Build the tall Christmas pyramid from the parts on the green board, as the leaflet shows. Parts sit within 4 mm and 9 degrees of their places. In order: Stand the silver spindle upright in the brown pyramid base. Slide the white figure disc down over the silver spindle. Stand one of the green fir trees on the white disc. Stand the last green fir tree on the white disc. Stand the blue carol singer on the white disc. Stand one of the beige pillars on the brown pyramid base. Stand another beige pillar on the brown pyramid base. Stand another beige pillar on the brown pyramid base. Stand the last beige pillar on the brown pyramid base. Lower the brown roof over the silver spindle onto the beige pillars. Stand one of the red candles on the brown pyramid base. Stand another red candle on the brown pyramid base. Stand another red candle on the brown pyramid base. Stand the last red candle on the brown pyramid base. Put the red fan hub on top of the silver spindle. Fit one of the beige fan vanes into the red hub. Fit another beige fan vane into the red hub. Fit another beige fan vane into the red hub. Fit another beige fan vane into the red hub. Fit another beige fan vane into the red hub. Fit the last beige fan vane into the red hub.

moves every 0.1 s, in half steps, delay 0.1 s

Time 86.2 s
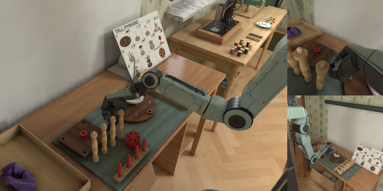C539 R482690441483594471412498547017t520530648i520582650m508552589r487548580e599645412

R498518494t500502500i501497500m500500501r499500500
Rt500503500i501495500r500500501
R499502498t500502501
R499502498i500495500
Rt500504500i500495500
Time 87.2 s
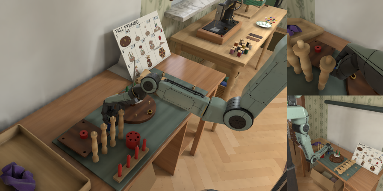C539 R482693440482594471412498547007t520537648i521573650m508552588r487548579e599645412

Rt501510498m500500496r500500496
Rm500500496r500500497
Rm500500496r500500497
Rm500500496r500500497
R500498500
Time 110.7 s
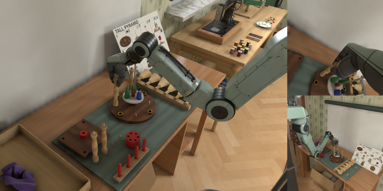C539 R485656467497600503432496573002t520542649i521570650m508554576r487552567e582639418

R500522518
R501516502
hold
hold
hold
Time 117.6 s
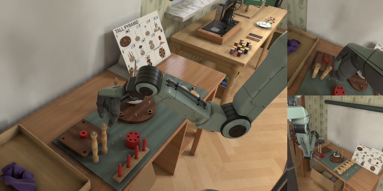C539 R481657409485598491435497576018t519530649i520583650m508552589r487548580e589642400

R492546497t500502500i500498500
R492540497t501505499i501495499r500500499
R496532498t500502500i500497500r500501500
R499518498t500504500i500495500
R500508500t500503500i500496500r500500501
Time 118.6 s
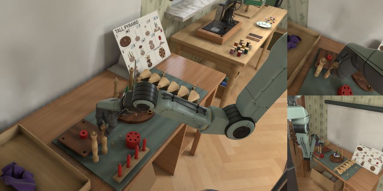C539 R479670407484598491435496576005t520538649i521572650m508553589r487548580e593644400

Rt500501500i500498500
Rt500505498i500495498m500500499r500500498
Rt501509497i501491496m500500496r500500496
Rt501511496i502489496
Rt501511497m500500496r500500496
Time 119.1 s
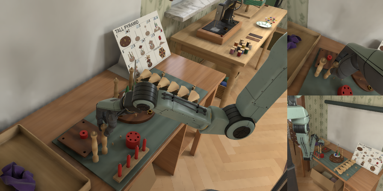C539 R479669407484598491435496576002t520540648i521569650m508553588r487548578e593644400

Rt501511497m500500496r500500497
Rm500500496r500500497
R500498500m500500496r500500497
R500484500
R501466502m500500496r500501497
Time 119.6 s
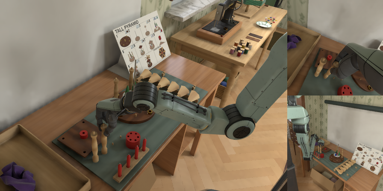C539 R479669407484598491435496576002t520541648i522569650m508553581r487548573e593644400

R508454512500498500500
R515450527m500500497r500501497
R530460553m500501498r500501498
R543474577
R549480587m500501499r500502499
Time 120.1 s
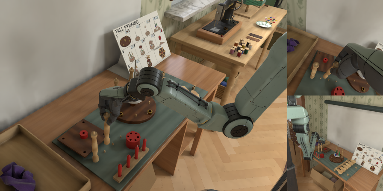C539 R483658414483598491434496575002t520541648i522569650m508553577r487550569e592643402

R549480590
R549484590
R549490587502500499500
R553496586
R553502586502498499500
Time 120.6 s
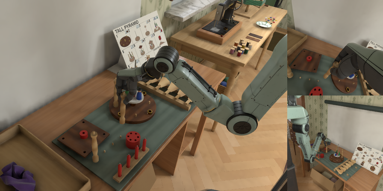C539 R496654438484598491434496575002t520541648i522569650m508554576r487552568e600645407

R551506580500496500500
R546512569
R528520542502498499500
R512526516
R503518503
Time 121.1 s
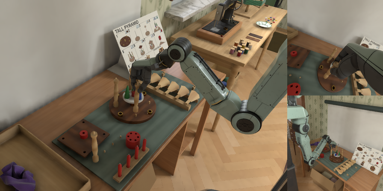C539 R509657457484598490432496573002t520541648i522569650m508554576r487552568e607646409

hold
hold
R500500500
hold
hold
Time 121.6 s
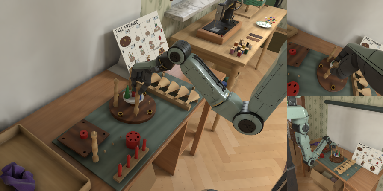C539 R509659457485598491432496573002t520541648i522569650m508554576r487552568e608647409

Rt502511497r500500499
hold
hold
R500502500
R500506500
R500508500
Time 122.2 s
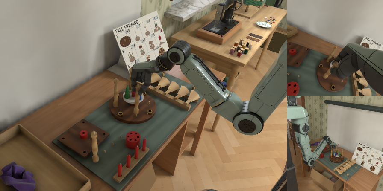C539 R509659457485598491432496573002t520541648i522569650m508554576r487552567e608647409

R500508500
R498508501
R498506501
R500504500
R501504502
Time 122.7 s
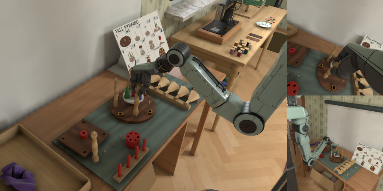C539 R509661458485598491432496573002t520541648i522569650m508554576r487552567e609647409

R501504502
R500504500
R500506500
R500508500
R500508500
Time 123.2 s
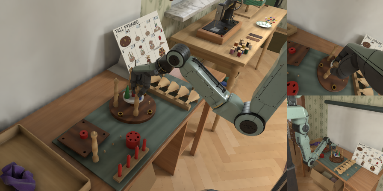C539 R509663458485598491432496573002t520541648i522569650m508554576r487552567e610647408

R500508500
R500508500
R500508500
R500506500
hold
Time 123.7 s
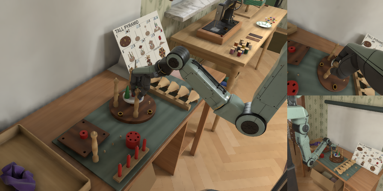C539 R509665458485598491432496573002t520541648i522569650m508554576r487552567e611647408

R500502500
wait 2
R500500500t501505499i500495499
Rt499500500i500499500
Rt500499500i500501500
hold
Rt500499500i500501500
Ri500501500
Rt500495500i499505500m500500501r500500501
Rt500491500i498511499m500501504r500498506
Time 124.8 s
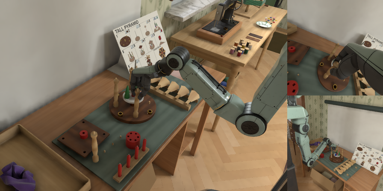C539 R509665458485598491432496573006t520538648i522572650m508554576r487552567e611647408

Rm500499508r500496508
Rt500496500i499506500m500496507r500497508
Rm500498507r500499507
Rm500500506
hold
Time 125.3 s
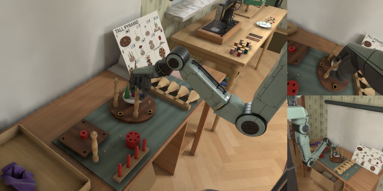C539 R509665458485598491432496573018t519530648i520582650m508551586r487548578e611647408

Rr500500501
hold
hold
hold
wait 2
R504480502
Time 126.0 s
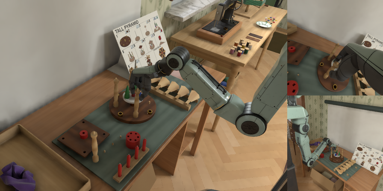C539 R509665458485598491432496573018t519530648i520582650m508552589r487548579e611647408

R505460503
R508442506
R507434499
R487448469499504498500
R462470435499506498500
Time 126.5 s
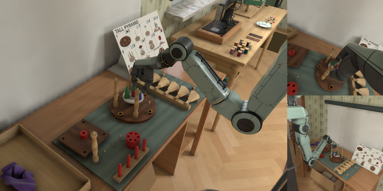C539 R510654458484598491432496573018t519530648i520582650m508552589r487548579e607646410

R448486413499508498500
R444492405500510500500
R443496404500510500500
R444496405500510500500
R444500405498510501500
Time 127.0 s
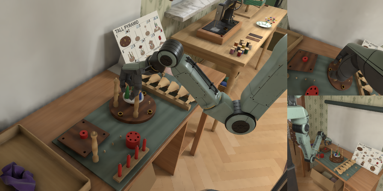C539 R497649436484598492439496579018t519530648i520582650m508552589r487548579e597645407

R444504405497508500500
R444508405499508498500
R443512407500508500500
R447514411498508501500
R453514422498506501500
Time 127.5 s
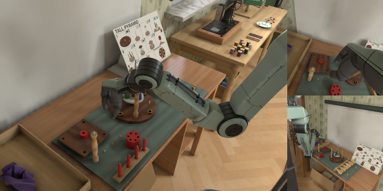C539 R482651410484598494446496584018t519530648i520582650m508552589r487548579e584641398

R467522449
R483528478500502500500
R495518497
R498504501498500501500
R501500502
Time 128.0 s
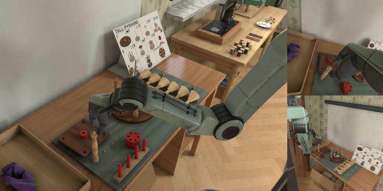C539 R474656398484598495449496586018t519530648i520582650m508552589r487548579e579638394

hold
hold
hold
hold
R499514498
R497532497501498502500
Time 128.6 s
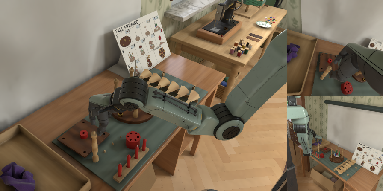C539 R474656398483598494449497586018t519530648i520582650m508552589r487548579e579638394

R495544497
R492548497t500501500i500498500
R493542498t500503500i500497500
R496532498t501507499i501493499m500500497r500501498
R497518500t500502500i500497500m499500501r500500501
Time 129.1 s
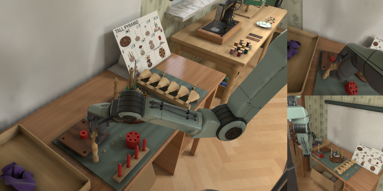C539 R473667397483598494448496586016t520531648i520581650m508552589r487548579e582639394

R499508498t500503500i501496500r500500501
R500502500t499502501i500497501
R500502500i500495500
Rt500504500i500495500
Rt500505500i501494500
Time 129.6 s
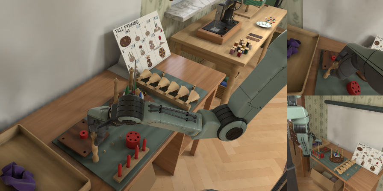C539 R472670397483598494448496586008t519536649i521574651m508552590r487548580e582640394

Rt500505500i501495500
Rt500501500i500498500
Rt500504498i500495498m500500499r500500499
Rt501509497i501491497m501500496r500500496
Rt501512496i502488496
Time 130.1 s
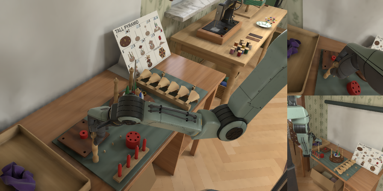C539 R472670397483598494448496586003t519539649i521570650m507553589r487548579e582640394

Rm500500496r500500496
Rt501512497m500500496r500500497
Rm500500496r500500497
R500496500m500500496r500500497
R500480500m500500496r500501497
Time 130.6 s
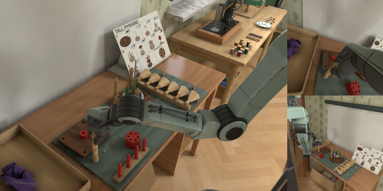C539 R472670397483598494448496586002t519540648i521569650m508553583r487549573e582640394

R504462505
R520452520m500500497r500501497
R537452539500498500500m500500497r500501497
R554460559500496500500
R569470573502494499500t502511497m500501498r500501498
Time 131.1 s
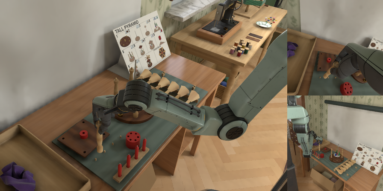C539 R478659403482598494448496585002t519540649i522569650m508553578r487550569e584640396

R574478579500494497500
R572480580499496498500
R569484583500498500500
R569488586502498499500
R568490587
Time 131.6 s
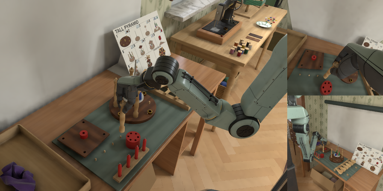C539 R497653425483598493444496583002t520540649i522569650m508554576r487551567e599645403

R568490587
R566490586
R566492586
R560496588500498500500
R553498592500494500500
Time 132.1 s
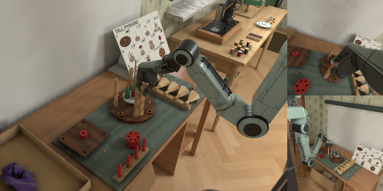C539 R516651449483598493443496582002t520540649i522569650m508554576r487551567e610647406

R540506595502492499500
R529514597502490499500
R520520596502488499500
R515522593503486500500
R509528566503490500500
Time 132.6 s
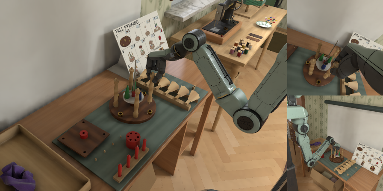C539 R525654475484598491435497576002t520540649i522569650m508554576r487551567e611647411

R503530531
R500522506
R500508497500500500500
hold
hold
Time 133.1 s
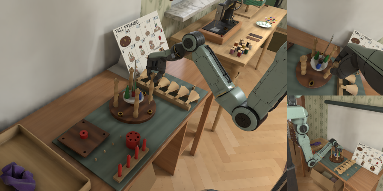C539 R526659481485598490432496573002t520540649i522569650m508554576r487551567e610646413

hold
R500500500
hold
hold
R500502500
R498504501
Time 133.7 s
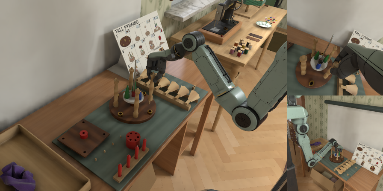C539 R526659482485598491432496574002t520540649i522569650m508554576r487551567e610646413

R497508500
R497508500
R499508498
R500506500
R500504503
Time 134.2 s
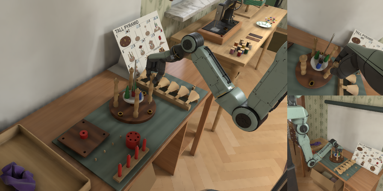C539 R525661482485598491432496574002t520540649i522569650m508554576r487551567e611646413

R500504503
R498504501
R500504500
R500504500
R502506499
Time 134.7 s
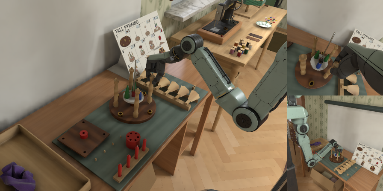C539 R525662482485598491432496574002t520540649i522569650m508554576r487551567e611647413

R502508499
R500510500
R500510500
R500508500
R500508500
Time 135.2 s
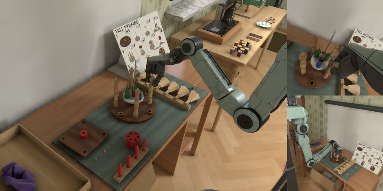C539 R525665482484598491432496574002t520540649i522569650m508554576r487551567e612647412

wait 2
Rt502510497i502491497r500501500
R500502500t501504499i501496499
Rt500499500i499500500r500499500
Ri499501500r500499500
Rt500499500
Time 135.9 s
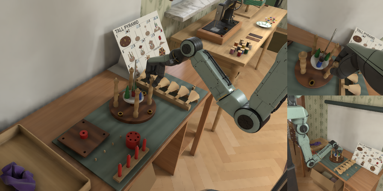C539 R525665482484598491432496574004t520539649i522570650m508554576r487551567e612647412

Ri500501500
Rt500498500i500502500
Rt500494500i499508500m500500502r500499502
Rt500490500i499511499m500498505r500499506
Rt500493500m500499504r500499506
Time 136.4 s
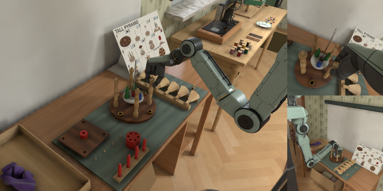C539 R525666482485598491432496574011t520535649i521575650m508554577r487550568e612647412

Rt500497500i499505500m500499508r500499507
R500500500m500500505r500499507
Rm500501505
Rm500500503
Rr500500501
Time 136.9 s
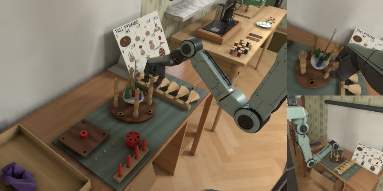C539 R525666482485598491432496574019t520530649i520583650m508553586r487548579e612647412

Rm499500503
hold
R500496500
R503482500m500500501
R504464502
R506446498498502501500
